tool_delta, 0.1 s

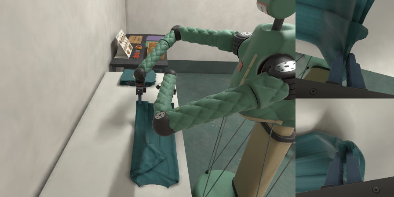R -49 791 1202, -1 98 -17, 5 17 98, 8. L 158 791 1181, -1 99 -12, 6 12 99, 8. Base. Camera 936, 1 54 84, 100 -1 0

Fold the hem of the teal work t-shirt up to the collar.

R500468476496499500498 L499471475499500500497 B500500500
